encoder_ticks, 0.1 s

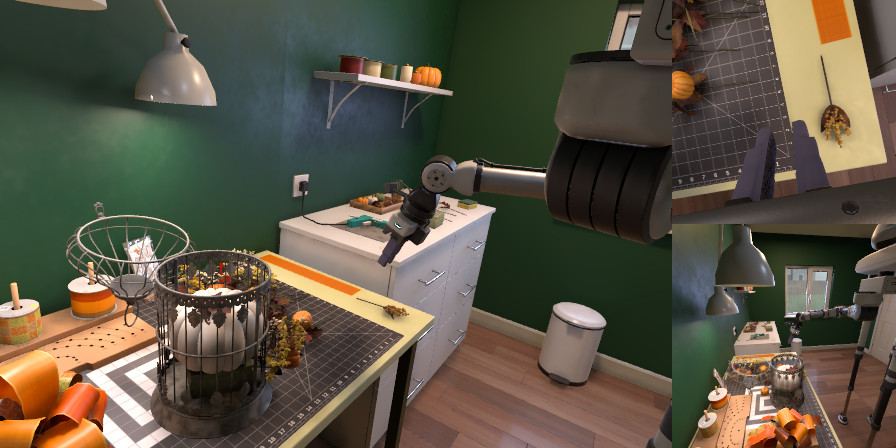R joints 97 82 -98 120 73 -65 -165, 658 -233 165, 38 6 -92, 16 -99 0, 16. Torso joints 610. Camera 160 476 497, 65 -70 -29, -71 -70 10
3157,2978,937,3414,2879,1303,174,16,610

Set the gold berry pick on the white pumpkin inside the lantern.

3176,2993,891,3330,2910,1373,81,16,611
